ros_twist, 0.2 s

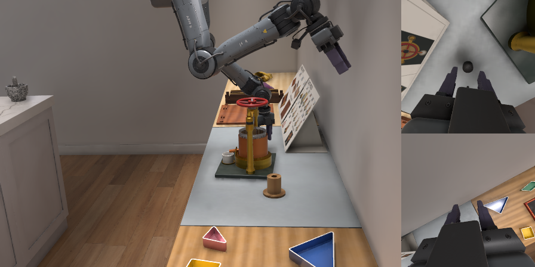R 530 -404 515, 52 -17 -84, -31 -95 0, 43. L 299 322 57, 0 0 -100, -86 -50 0, 49. Base. Camera 300 -1762 758, -14 94 -30, 99 13 -5

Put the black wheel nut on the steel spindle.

right_twist: {linear: {x: 0.000, y: 0.000, z: 0.000}, angular: {x: 0.00, y: 0.00, z: 0.00}}
right_gripper: {position: 0.043}
left_twist: {linear: {x: 0.005, y: 0.004, z: -0.086}, angular: {x: 0.00, y: 0.00, z: 0.00}}
left_gripper: {position: 0.049}
cmd_vel: {linear: {x: 0.000, y: 0.000}, angular: {z: 0.00}}
